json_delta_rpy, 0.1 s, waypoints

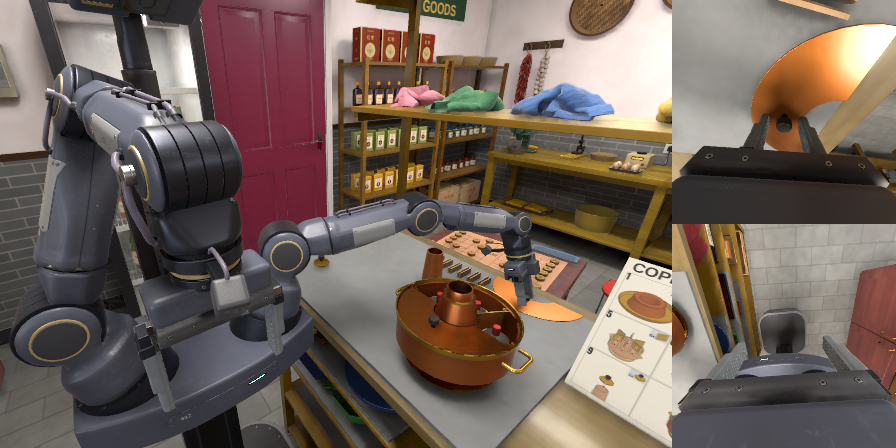R 375 -39 1172, 0 0 -100, 0 -100 0, 110. L 370 806 883, 34 3 -94, -8 100 0, 42. Base. Camera 664 -105 1458, -73 56 -40, 61 79 -1

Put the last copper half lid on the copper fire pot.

{"right": {"position": {"x": 0.2, "y": 0.1, "z": -0.1}, "rotation": {"roll": 0.1, "pitch": -0.1, "yaw": 0.0}}, "left": {"position": {"x": -0.2, "y": 0.4, "z": 0.7}, "rotation": {"roll": 0.1, "pitch": 0.0, "yaw": 0.0}, "grip": 0.08}}
